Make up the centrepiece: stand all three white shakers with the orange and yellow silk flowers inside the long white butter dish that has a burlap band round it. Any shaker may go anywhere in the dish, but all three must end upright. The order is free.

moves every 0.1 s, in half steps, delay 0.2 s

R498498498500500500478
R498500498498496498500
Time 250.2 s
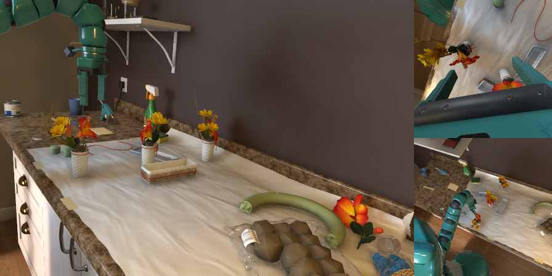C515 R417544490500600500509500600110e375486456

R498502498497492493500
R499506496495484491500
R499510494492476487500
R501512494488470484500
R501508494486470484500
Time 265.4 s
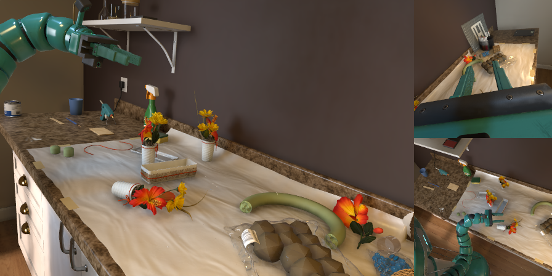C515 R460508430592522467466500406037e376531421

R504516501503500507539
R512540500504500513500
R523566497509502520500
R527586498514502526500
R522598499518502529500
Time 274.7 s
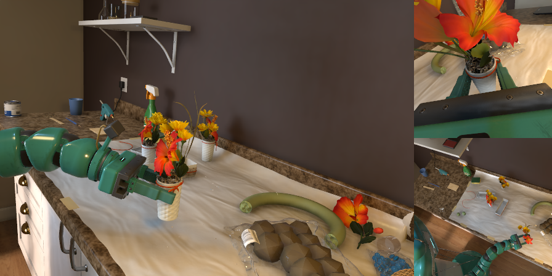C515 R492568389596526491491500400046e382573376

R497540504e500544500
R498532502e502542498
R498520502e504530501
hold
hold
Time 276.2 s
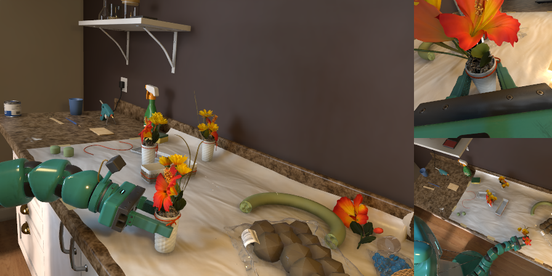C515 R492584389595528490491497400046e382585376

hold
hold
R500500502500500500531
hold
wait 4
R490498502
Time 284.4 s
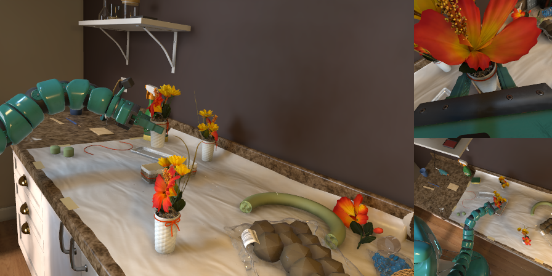C515 R475556474592537512513500401046e381559432

R538526411
R535540416500498500500
R532554424498498500500
R529560430
R523558443500498500500
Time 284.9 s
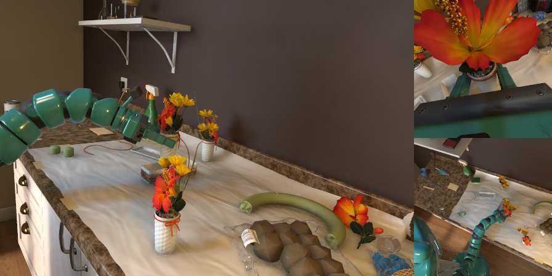C515 R485563451592537515516500401046e386567415

R517550456
R508542471
R504532484
R501514494
R500502500500498498500
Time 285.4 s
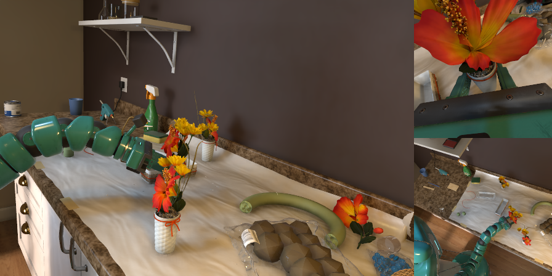C515 R489576441591538516517500401046e387574404

hold
R498498500
hold
R498508502
R498524502500502502500
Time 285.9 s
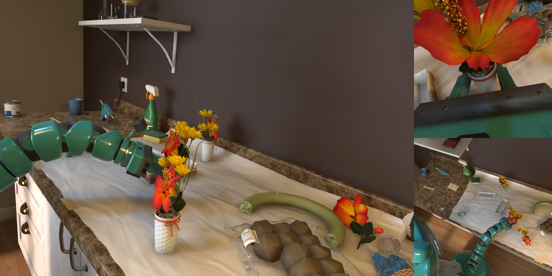C515 R490576440592537516518500402046e387575404

R496534501
R496530501
R498518502
hold
R498498500
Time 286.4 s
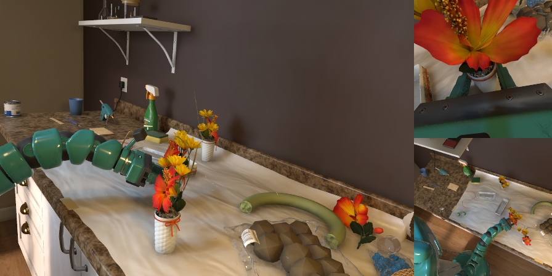C515 R489583441591538516517500401046e386578403

hold
hold
R498498502500500500531
hold
hold
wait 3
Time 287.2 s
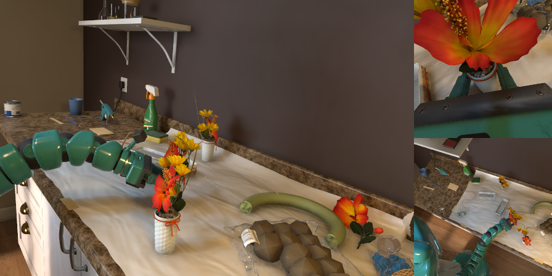C515 R489583441591538516517500401069e386578403

R496498499
R486496498
R472494496e478506499
R455490493e462508498
R443490489500500502500
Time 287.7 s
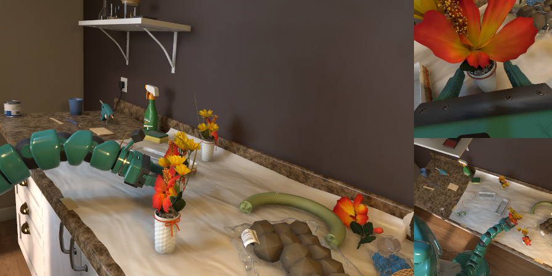C515 R487582440591538516517500401077e383578403

R441492489e462512482
R449490492e473510476
R460496496e481508481
R472496498e485504492
R486498500
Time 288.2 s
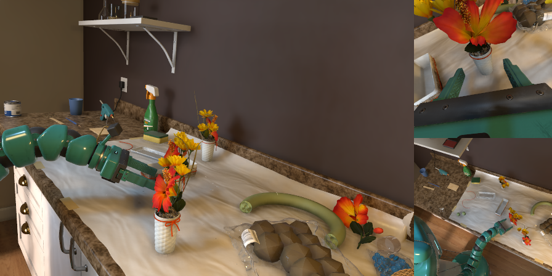C515 R473580437591538516517501402077e375581398

hold
hold
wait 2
R482500513500496498511
R463502529500490498500
R444504546501480496500e478514474
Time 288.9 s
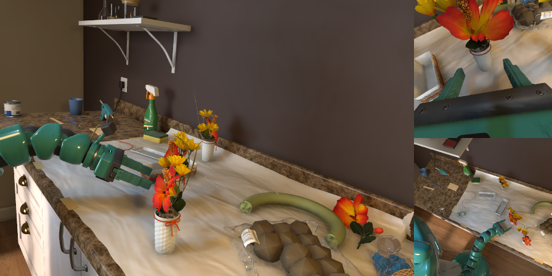C515 R472580438591538516517500402077e373581398

R436504561501470494500e486514455
R437508571501464492500e495512453
R446508577503464492500e506508458
R464512578503468494500e522502473
R483514572501472496500
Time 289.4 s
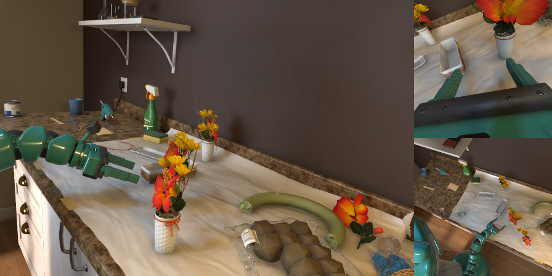C515 R457581452587534537539500408088e370584389

R502510557503480496500
R508508538502488498500
R507502519e520494501
hold
hold
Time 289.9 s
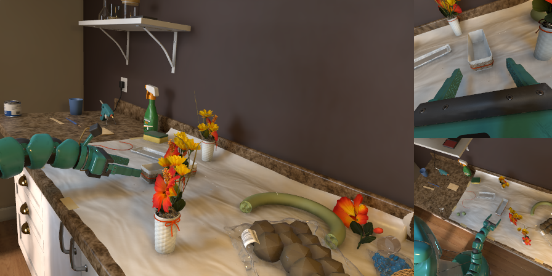C515 R456584466579531552555500416088e376583389

hold
hold
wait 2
Re506506501
Re508510501
R500496502e510514503
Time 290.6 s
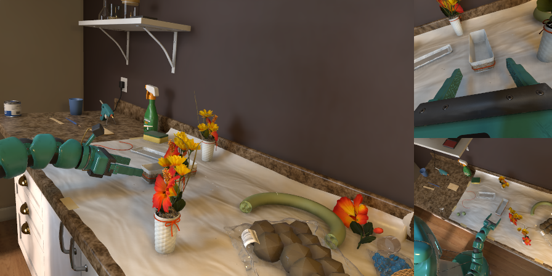C515 R456584467579531553555500417088e376584389

Re511516506
Re512520504
Re512520504
R498500500e511520506
Re513520506
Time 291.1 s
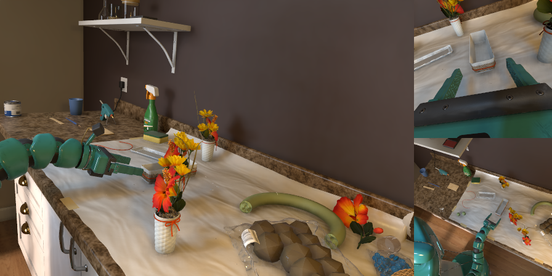C515 R456584467579531553555500417088e379588390

Re513520506
Re513520508
Re513520508
Re515520508
R500498500e515520510
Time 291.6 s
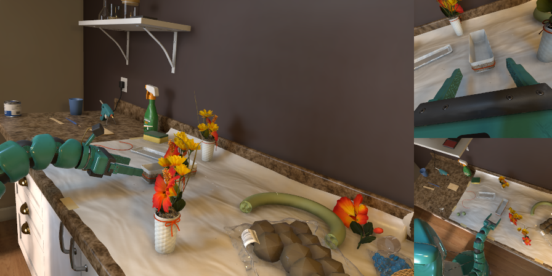C515 R456584467579531553555500417088e382594391

Re513516510
R498498502e509512507
Re507510505
hold
hold
